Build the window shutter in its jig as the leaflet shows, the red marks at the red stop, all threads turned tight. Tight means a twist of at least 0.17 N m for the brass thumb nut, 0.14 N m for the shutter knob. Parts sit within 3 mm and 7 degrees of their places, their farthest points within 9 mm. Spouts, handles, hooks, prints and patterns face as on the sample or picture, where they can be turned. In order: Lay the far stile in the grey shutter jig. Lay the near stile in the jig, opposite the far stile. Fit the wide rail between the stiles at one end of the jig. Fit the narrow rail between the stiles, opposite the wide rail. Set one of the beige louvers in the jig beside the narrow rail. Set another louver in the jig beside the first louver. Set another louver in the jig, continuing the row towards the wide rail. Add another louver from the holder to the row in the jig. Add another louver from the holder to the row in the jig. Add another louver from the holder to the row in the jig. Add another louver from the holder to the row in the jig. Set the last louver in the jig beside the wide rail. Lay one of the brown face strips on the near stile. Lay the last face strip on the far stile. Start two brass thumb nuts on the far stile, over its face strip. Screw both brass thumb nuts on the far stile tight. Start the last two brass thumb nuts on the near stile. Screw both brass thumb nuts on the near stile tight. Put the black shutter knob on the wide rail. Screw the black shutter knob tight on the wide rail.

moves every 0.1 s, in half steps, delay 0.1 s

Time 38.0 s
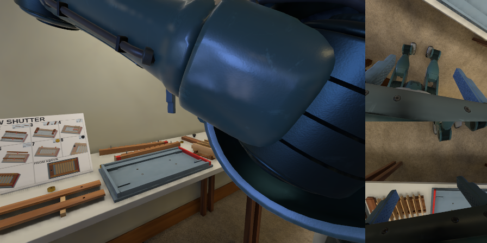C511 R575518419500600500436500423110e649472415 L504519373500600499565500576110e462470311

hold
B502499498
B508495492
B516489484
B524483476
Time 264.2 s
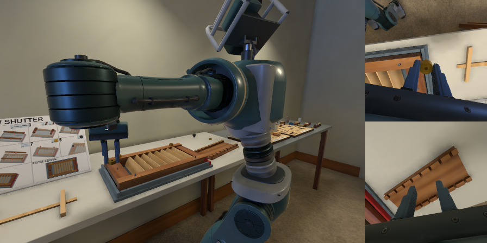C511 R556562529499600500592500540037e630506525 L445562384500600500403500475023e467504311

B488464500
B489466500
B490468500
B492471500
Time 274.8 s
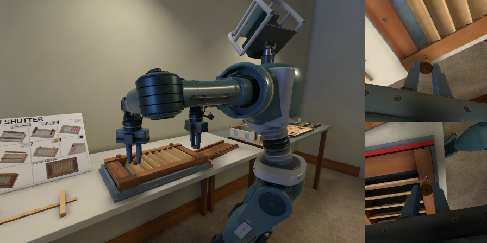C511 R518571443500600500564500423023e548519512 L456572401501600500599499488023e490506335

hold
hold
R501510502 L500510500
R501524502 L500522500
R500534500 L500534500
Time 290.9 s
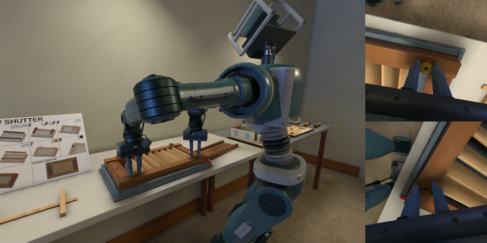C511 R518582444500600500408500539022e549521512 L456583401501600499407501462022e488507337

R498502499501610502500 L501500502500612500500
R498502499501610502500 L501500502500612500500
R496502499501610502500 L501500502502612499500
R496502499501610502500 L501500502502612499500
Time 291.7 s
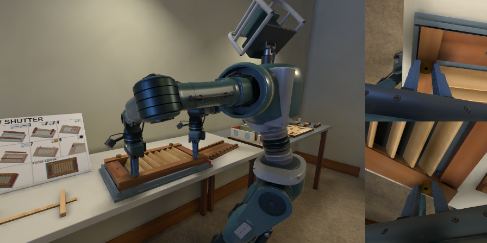C511 R518582443500600499533501594022e551530512 L456583401501600499459501591022e488508337

R499502502502610501500 L502500499500612500500
R499502502502610501500 L502500499500614500500e498494499
R499504502502610499500 L502500499500612500500
R499504502502604499500 L502500499500606500500
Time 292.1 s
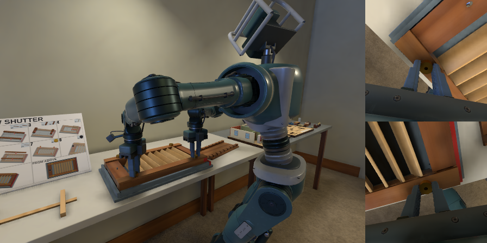C511 R517582443500600499590501543022e552535510 L456584401500600500539500592022e488507337

R501504502502566499500 L502500499500566500500
L502500499500526500500
R501504502502504499500
hold
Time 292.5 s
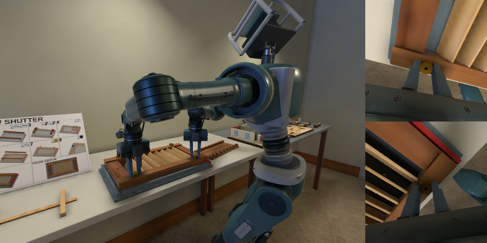C511 R517582443500600499600500494022e554539509 L456584401500600500578500562022e488507337

hold
R501502502500454500510 L500500500500454500510
R501502502500410500508 L500500500500408500508
R499502502500390500500e492476509 L500500500500388500500
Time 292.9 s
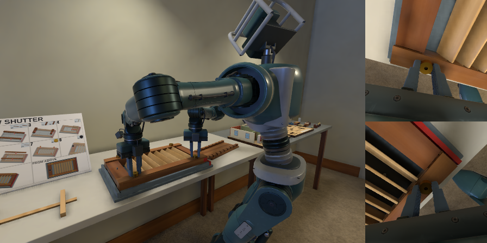C511 R517582443500600499600500505023e553538509 L456584401500600500571500570026e488507337

R500500500500390500500 L500500500500388500500
R500500500500388500500 L500500500500386500500
R500498500500388500500 L500500500500386500500
R500498500500390500500 L500500500500388500500
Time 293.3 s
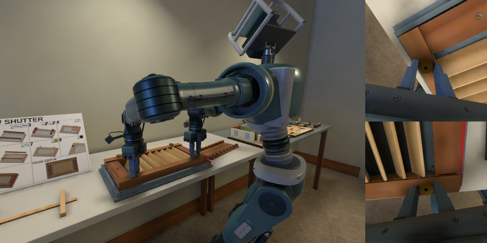C511 R517582444500600500565500576030e552532511 L456584402500600500497500600030e488508337

R499498498498390501500 L500500500502388499500e498494499
R500500500500390500500 L500500500502386499500
R500500500500390500500 L500498500500386500500
R500500500500390500500 L501500498500388500500
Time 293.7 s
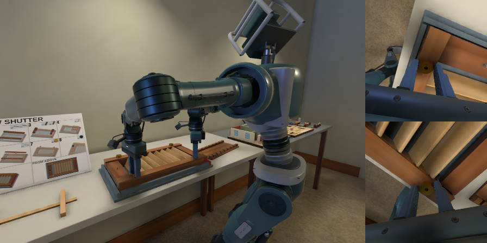C511 R517582444499600500491500600030e550527512 L456583402500600500425500566030e488507337

R498498501499390498500 L500500500500388500500
R498498501500390500500 L500500500500388500500
R500500500500390500500 L498500501500388500500
R499500498500388500500 L500500500500386500500
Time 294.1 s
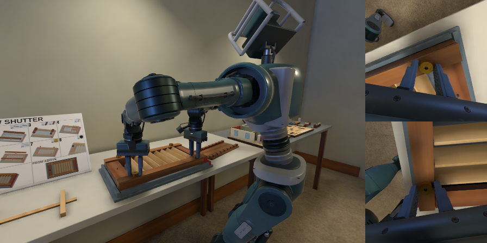C511 R517582444500600500423500563030e549522512 L456583401501600500400501491030e489508337

R499500498499390498500 L500500500500388500500
R500498500500390500500 L500500500500388500500
R500500500500390500500 L500500500500388500500
R500500500500390500500 L500500500500386500500e498494499
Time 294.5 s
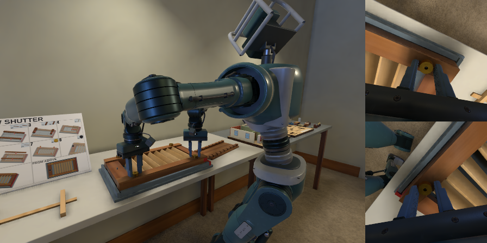C511 R517582444500600500401500488030e548518512 L456583401501600500438500421030e489508337

R500500500500390500500 L500502500500388500500
R500498500500390500500 L498500501500388500500
R500500500499390498500 L500500500500388500500
R500500500499390498500 L500500500500386500500
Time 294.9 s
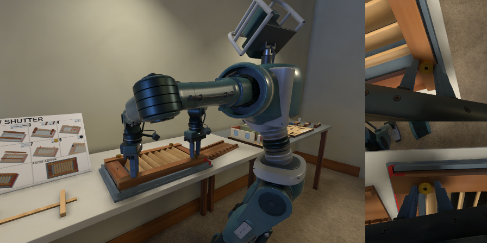C511 R517582444499600500439499420030e547514512 L456584401501600500516500401030e488508337

R498500501500388500500 L500500500500386500500
R498498501500388500500 L500500500500388500500
R500500500500390500500 L500500500500388500500
R500500500500392500500 L500500500500388500500
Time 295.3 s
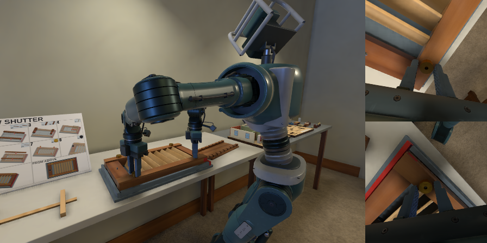C511 R517582444500600500516500401030e547512512 L456583401500600500583499444030e489508337

R500500500500396500500 L500500500500394500500
R500500500500434500500 L500500500500434500500
R500500500 L500500500500474500500
hold
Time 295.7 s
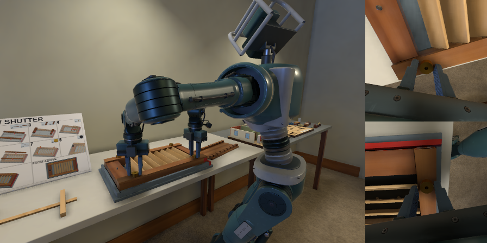C511 R517582444500600500575500434030e546510511 L456583401500600500599500511030e489508337

hold
R500500500500544500470 L500500500500546500470e496494501
R500500500500588500500 L500500500500590500500
R500500500500610500500e502516501 L500500500500612500500
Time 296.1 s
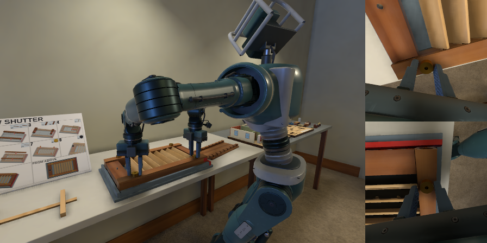C511 R517582444500600500567500426030e546511511 L456584401500600499600500500029e488508337

R498500501500612500500 L500500500500614500500
R500500500500612500500 L500500500500614500500
R500500500500610500500 L500500500500610500500
R499500498500610500500 L500500500500612500500
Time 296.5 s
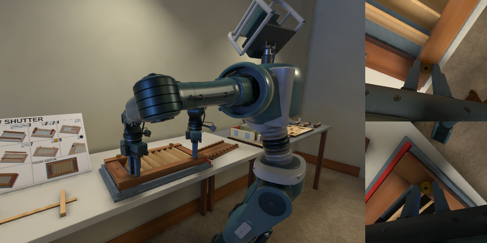C511 R517582444500600500483500401023e547514512 L456584401501600500561499421022e489508337

R499500498500610500500 L500500500500612500500
R499500498500610500500 L500500500500612500500
R499500498500610500500 L501500502500614500500
R499500498500608500500 L501500502500612500500
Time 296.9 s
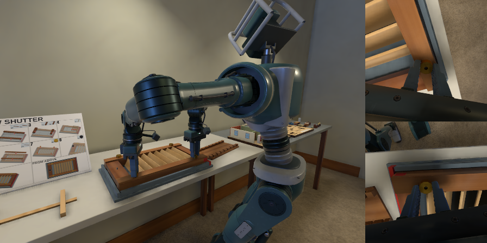C511 R517582444500600500423500436023e547516512 L456584401501600500494500400022e489508337

R499500496500610500500 L501500502500614500500
R497500497500610500500e504522499 L501500502500612500500
R497500497498612501500 L501500502500614500500e496494501
R497502497499610502500 L501500502500612500500
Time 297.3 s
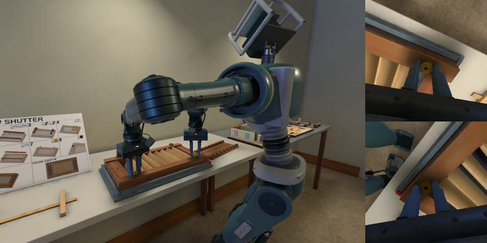C511 R518582444500600500400500509023e548519512 L456584401501600500423501436022e489508337

R495502497501610502500 L501500502500612500500
R495502497501610502500 L501500502500612500500
R495502497501612502500 L501500502500614500500
R496502499499610502500 L501500502500612500500
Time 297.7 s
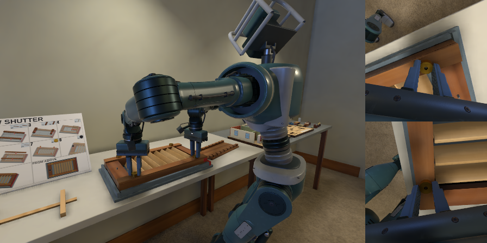C511 R518582444501600500438500578023e549523512 L456584401501600500401501512022e488508337

R498502501501610502500 L501500502500612500500
R498502501501612502500 L501500502500614500500
R498502501501610502500 L501500502500612500500
R498502501500610500500e508532493 L501500502502614499500
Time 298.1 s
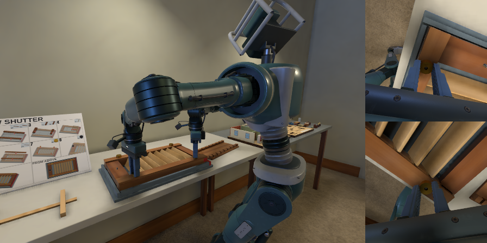C511 R518582443500600500513500599022e550527512 L456584401501600499441501581022e488508337

R498502501500612500500 L501500502502614499500e498494499
R498502501500612500500 L501500502500614500500
R498504501502610499500 L501500502500612500500
R500504500502610499500 L501500502502614499500
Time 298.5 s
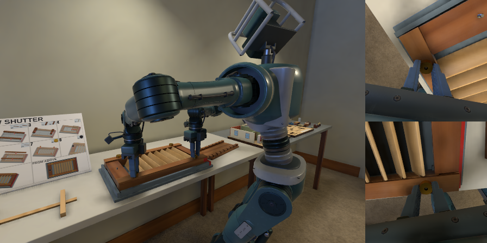C511 R517582443500600499580501560022e552533511 L456584401501600499518501598022e488507337

R500504500502602499500 L501500502500604500500
R500504500500566500500 L501500502500566500500
R500504500500526500500 L501500502500526500500
hold
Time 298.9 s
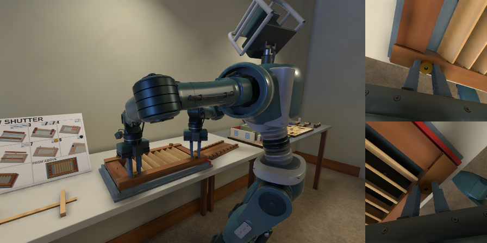C511 R517582443500600500600500496022e553538509 L456584401501600499577500564022e488508337

hold
R500504500500454500510 L501500502500454500510
R500502500500410500508 L501500502500410500508
R498500501500390500500 L500500500500388500500
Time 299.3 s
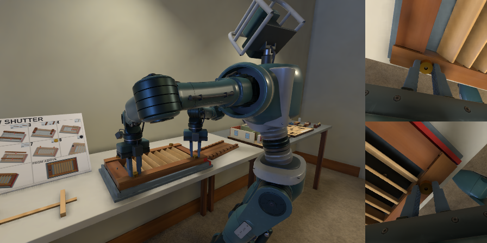C511 R517582443500600500599500515032e553536510 L456584402501600500564500577031e488508337

R500498500498390501500 L499500498500388500500
R500500500498390501500 L499500498500390500500e498494499
R498500501500390500500 L499500498500388500500
R500500500500390500500 L500500500500388500500
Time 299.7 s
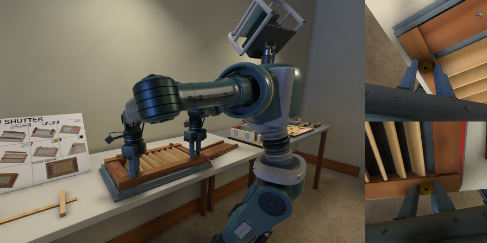C511 R517582443500600499566501575030e551531511 L456584401501600499498501600030e488508337

R500498500500390500500 L502502499500388500500
R500498500500388500500 L500500500500388500500
R500500500500388500500 L500500500500388500500
R500500500500390500500 L500500500500390500500
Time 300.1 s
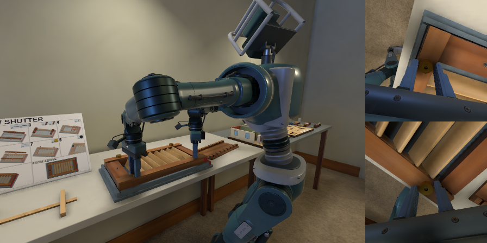C511 R517582444499600500491500600030e550526512 L456584402501600500426501567030e488508337

R498498501498390501500 L500500500500388500500
R500500500499390498500 L500500500500388500500
R500500500500390500500 L500500500500388500500
R499500498500390500500 L500500500500390500500e498494499
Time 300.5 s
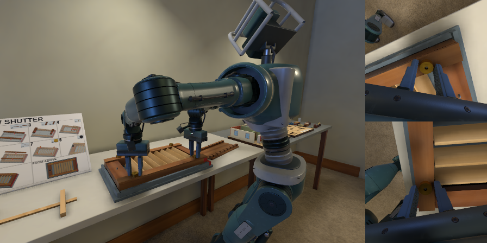C511 R517582444500600500417500555030e548520512 L456584402501600500401501483030e488508337

R500498500500390500500 L500500500500388500500
R500498500500392500500 L498498501500390500500
R500500500500390500500 L500500500500388500500
R500500500500390500500 L500500500500388500500
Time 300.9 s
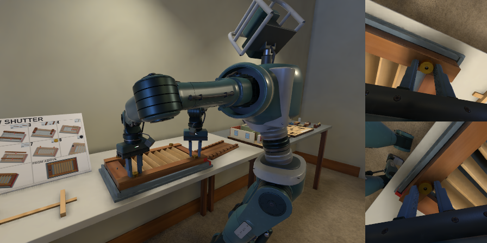C511 R517582444499600500401499488030e548517512 L456584402501600500436501423030e488507337

R500500500500388500500 L500500500500388500500
R500498500500388500500 L500500500500390500500
R500500500500390500500 L500500500500390500500
R498500501500392500500e500498500 L500500500500390500500
